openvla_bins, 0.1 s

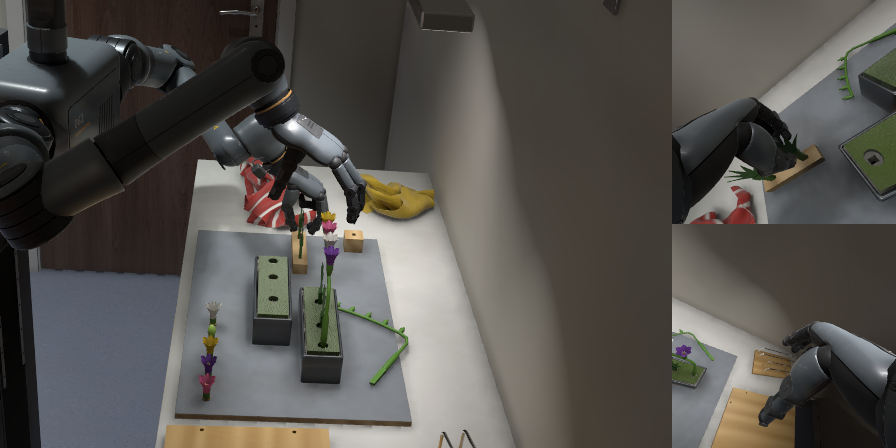R -30 -37 1417, -10 87 48, 98 17 -11, 96, tips 17 -13 122, 29 106 123, 6 107 125, -18 107 121. L -69 3 2020, -10 87 48, -99 -6 -10, 19, tips 17 -29 124, 25 -66 124, 6 -64 125, -13 -40 66. Base. Camera 1092, 9 -87 -48

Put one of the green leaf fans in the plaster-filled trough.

128 128 128 128 128 128 255 128 128 128 128 128 128 128 128 128 128 128 128 128 128 128 128 128 128 31 128 127 128 128 129 128 128 129 128 128 128 128 128 128 128
